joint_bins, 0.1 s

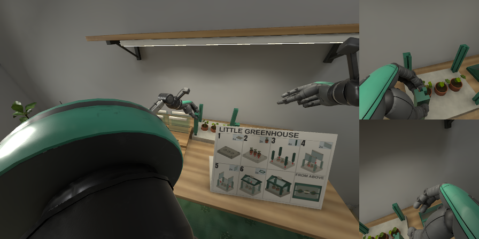R joints 94 3 -83 61 81 -40 70, 588 227 368, -12 73 -67, 99 15 -1, 35, tips 15 22 124, 24 72 125, 6 72 125, -10 40 66, -21 39 59. L joints -20 43 43 105 64 -60 35, 424 526 183, 40 -47 -79, -75 -66 1, 19, tips 15 -30 124, 24 -64 125, 6 -64 125, -11 -43 56, -22 -42 51. Torso joints 334. Base. Head 60 35. Camera 64 76 586, 39 70 -60, 86 -51 -4

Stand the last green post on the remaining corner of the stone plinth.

128 128 128 128 128 128 128 94 128 128 128 128 128 128 128 128 128 128 128 128 128 128 128 128 128 127 127 128 129 128 13 128 128 128 128 128 128 128 128 128 128 128 128 128 128 128 128 128 128 128 128 128
